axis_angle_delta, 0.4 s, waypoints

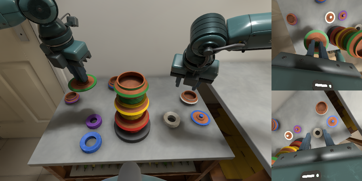R 451 -184 208, 38 -16 -91, -38 -92 0, 42. L 464 159 242, 19 -8 -98, -38 -92 0, 15. Base. Camera 113 -3 491, 74 -3 -67, -4 -100 0

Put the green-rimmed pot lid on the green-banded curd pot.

right position: 0.6 -7.3 -9.6; rotation: -0.02 -0.02 -1.00 19.4
left position: -1.9 -9.5 6.9; rotation: -0.91 -0.34 -0.22 0.1; gripper: 0.0
base: 0.0 0.0 0.0
